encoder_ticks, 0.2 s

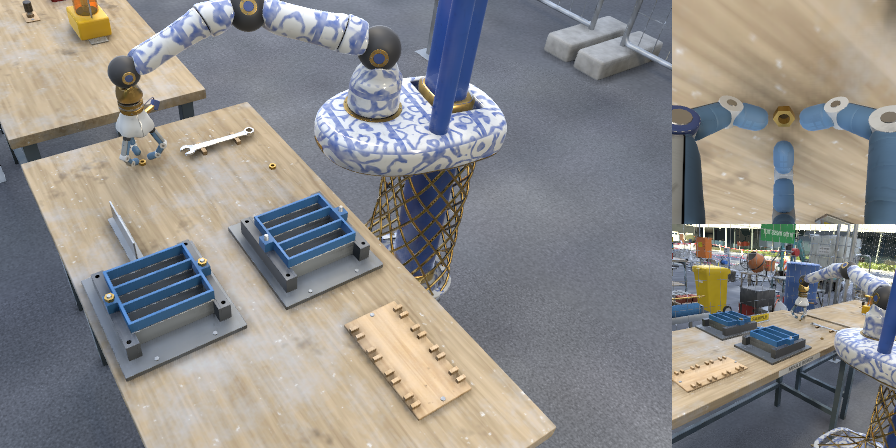R joints 24 71 40 54 -40 67 -97, 674 -81 16, -1 2 -100, -29 96 2, 29, tips 0 -23 132, 19 11 132, -20 11 133. Torso joints 574. Base. Camera 737 1309 1031, -30 -67 -68, -93 37 5
2326,2854,2503,2661,1590,2812,941,29,0,-23,132,19,11,132,-20,11,133,574,0,0,2048

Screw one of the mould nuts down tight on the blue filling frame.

2324,2870,2499,2656,1584,2801,926,22,0,-17,132,14,8,132,-15,9,133,574,0,0,2048
